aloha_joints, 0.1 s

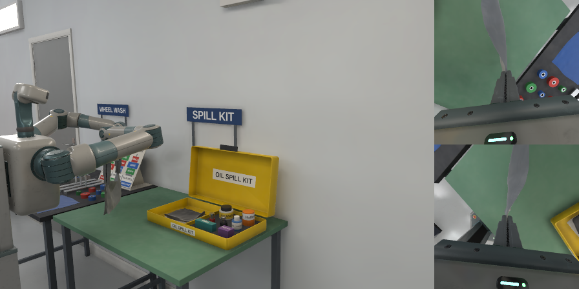R joints 99 5 -91 104 -79 83 54, 470 109 207, -5 7 -100, 69 -71 -8, 2. L joints 112 38 -117 90 107 -83 -90, 649 283 208, -6 7 -100, -69 71 9, 2. Torso joints 734. Base. Camera -503 -1559 697, 73 66 -16, 67 -74 -1
[1.955, 0.662, -2.033, 1.568, 1.866, -1.452, -1.566, 0.02, 1.732, 0.094, -1.591, 1.815, -1.379, 1.453, 0.942, 0.02, 0.734, 0.000, 0.000, 0.000]

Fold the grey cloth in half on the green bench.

[1.951, 0.645, -2.024, 1.559, 1.854, -1.486, -1.729, 0.01, 1.740, 0.033, -1.584, 1.823, -1.377, 1.408, 1.190, 0.01, 0.734, 0.000, 0.000, 0.000]
